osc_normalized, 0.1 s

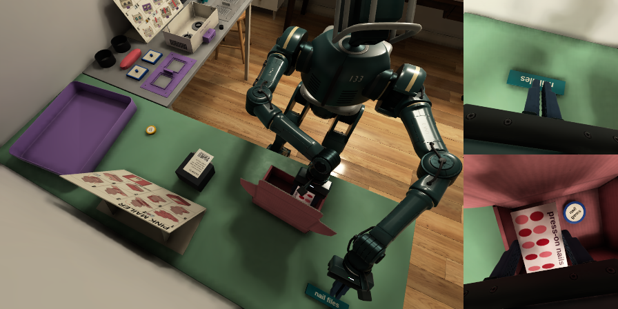R 512 95 893, 26 0 -97, -1 -100 0, 68. L 730 309 870, 58 8 -81, 10 -99 -3, 6. Base. Camera 849 40 1720, -38 -28 -88, -53 85 -4

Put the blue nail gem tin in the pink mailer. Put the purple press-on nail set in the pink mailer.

[0.001, 0.000, -0.012, 0.000, 0.000, 0.000, -0.05, 0.004, 0.002, -0.012, 0.000, 0.000, 0.000, 0.86, 0.000, 0.000, 0.000]
